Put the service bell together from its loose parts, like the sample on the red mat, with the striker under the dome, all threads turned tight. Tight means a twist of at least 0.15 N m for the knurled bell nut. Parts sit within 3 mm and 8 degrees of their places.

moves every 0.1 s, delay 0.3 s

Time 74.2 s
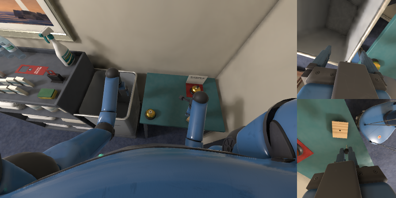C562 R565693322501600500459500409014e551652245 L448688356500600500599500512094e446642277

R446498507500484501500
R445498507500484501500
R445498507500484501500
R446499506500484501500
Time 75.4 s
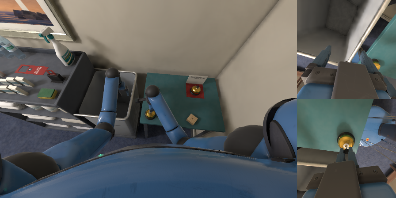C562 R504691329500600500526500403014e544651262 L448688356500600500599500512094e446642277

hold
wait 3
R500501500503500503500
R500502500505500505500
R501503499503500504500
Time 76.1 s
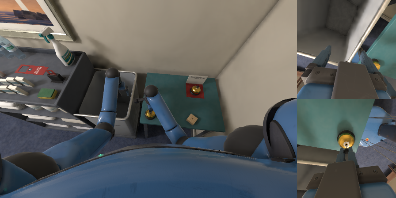C562 R502691329500600500527500404014e543650263 L448688356500600500599500512094e446642277

R501505500
R500508500
R500509500
R500511500
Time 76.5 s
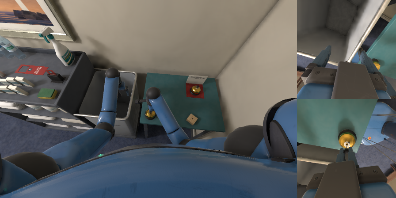C562 R502692329495600504527505404014e545651260 L448688356500600500599500512094e446642277

R500513500
R500512500
R500508500501500500500
hold
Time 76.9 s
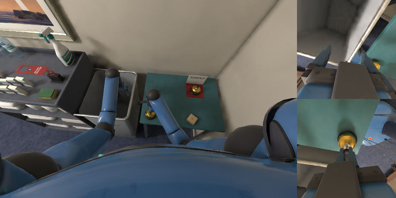C562 R503697329495600504527505404014e546651259 L448688356500600500599500512094e446642277

hold
R500500500
hold
R500500500500500500512
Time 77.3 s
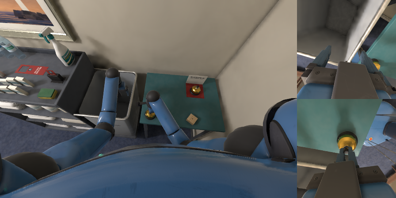C562 R502700329495600505527506404014e546651259 L448688356500600500599500512094e446642277

hold
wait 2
R500498500
R500493500
R500486500499500500540
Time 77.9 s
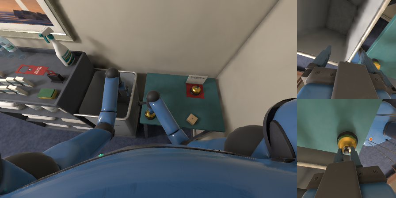C562 R502700329495600505527506404026e546651259 L448688356500600500599500512094e446642277

R501476499499500499540
R501470499498500498540
R501474500498500497500
R501482500498500497500
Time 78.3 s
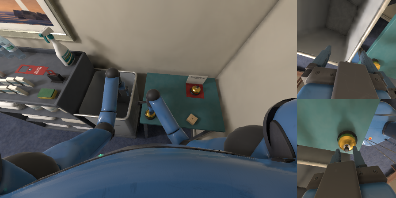C562 R503695329495600504527505404047e546651259 L448688356500600500599500512094e446642277

R503490501498500498500
R505497502498500499500
hold
R501500501
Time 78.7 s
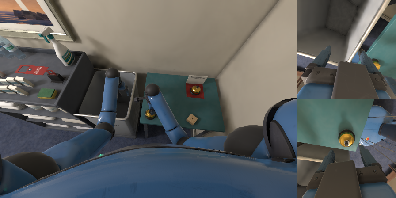C562 R503685329499600501527502404080e544651263 L448688356500600500599500512094e446642277

hold
hold
hold
hold
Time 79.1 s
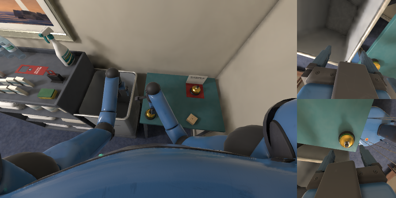C562 R504685330500600500527500404080e543650264 L448688356500600500599500512094e446642277

hold
hold
hold
hold
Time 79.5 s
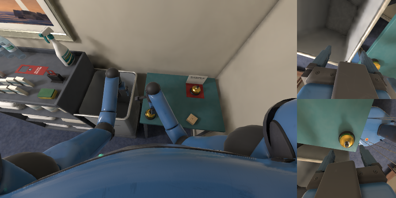C562 R504685330500600500527500404080e543650264 L448688356500600500599500512094e446642277

hold
hold
hold
hold
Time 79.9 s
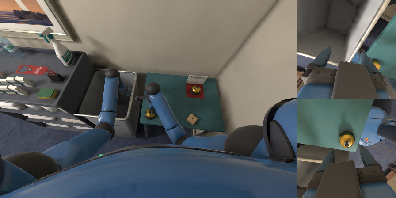C562 R504685330500600500527500404080e543650264 L448688356500600500599500512094e446642277

done
